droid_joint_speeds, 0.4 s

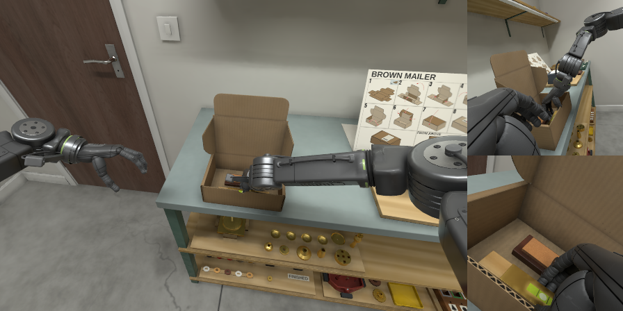R joints 91 15 -117 90 54 -47 98, 554 37 23, -10 22 -97, 99 6 -9, 19, tips 12 23 104, 18 55 105, 4 55 105, -11 53 102, -23 53 91. L joints 60 79 -66 92 149 -69 -51, 443 302 171, -26 -56 -79, -58 74 -33, 61, tips 12 -3 105, 18 -76 105, 3 -76 105, -10 -77 102, -23 -78 91. Torso joints 677. Base. Head 7 42. Camera 137 13 553, 73 9 -67, 13 -99 0

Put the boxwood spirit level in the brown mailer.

[0.00, 0.00, 0.00, 0.00, 0.00, 0.00, 0.00, 0.74, 0.003, -0.065, 0.023, 0.001, 0.038, 0.012, -0.001, 0.020, 0.006, -0.002, 0.017, 0.003, 0.000, 0.006, 0.000, 0.00, 0.00, 0.00, 0.00, 0.00, 0.00, 0.00, 0.24, 0.000, 0.000, 0.000, 0.000, 0.000, 0.000, 0.000, 0.000, 0.000, 0.000, 0.000, 0.000, 0.000, 0.000, 0.000, 0.000, 0.000, 0.000, 0.000, 0.00, 0.00]
